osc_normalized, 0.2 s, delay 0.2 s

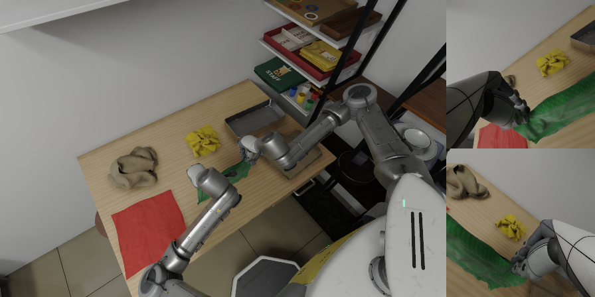R 572 -122 232, 0 0 -100, 100 1 0, 0, tips 16 37 135, 24 51 135, 7 52 136, -11 51 131. L 573 95 233, -1 0 -100, -100 -1 1, 0, tips 17 -41 135, 26 -54 136, 7 -54 136, -11 -51 131. Base. Camera 194 273 1087, 45 -33 -83, -57 -82 2

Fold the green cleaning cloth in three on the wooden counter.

[0.112, -0.001, -0.003, 0.000, 0.000, 0.000, 0.99, 0.000, 0.000, 0.000, 0.000, 0.000, 0.000, 0.000, 0.000, 0.000, 0.000, 0.000, 0.000, 0.112, -0.002, -0.006, 0.000, 0.000, 0.000, 1.00, 0.000, 0.000, 0.000, 0.000, 0.000, 0.000, 0.000, 0.000, 0.000, 0.000, 0.000, 0.000, 0.000, 0.000, 0.000]
